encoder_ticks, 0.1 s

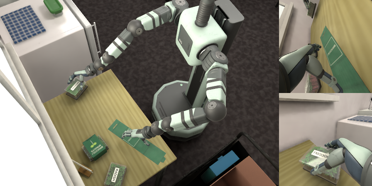R joints 96 -9 15 42 20 8 63, 783 -81 82, 60 50 -63, 64 -77 -1, 81, tips 13 -11 103, 17 83 106, 4 83 105, -10 83 102. L joints 111 62 38 95 16 2 -108, 556 357 26, 24 24 -94, -72 69 -1, 81, tips 12 31 88, 18 -110 90, 3 -110 91, -11 -111 88. Torso joints 682. Base. Camera 701 790 1297, -18 -48 -86, -94 35 0
3136,1941,2213,2524,2275,2141,2764,81,13,-11,103,17,83,106,4,83,105,-10,83,102,3316,2753,2483,3133,2225,2076,818,81,12,31,88,18,-110,90,3,-110,91,-11,-111,88,682,0,0,2048

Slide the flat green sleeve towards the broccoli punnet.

3137,1941,2213,2525,2275,2141,2764,66,13,1,106,18,77,108,3,77,106,-11,82,102,3300,2754,2479,3130,2209,2082,817,81,12,31,89,18,-110,90,3,-111,90,-11,-111,88,682,0,0,2048
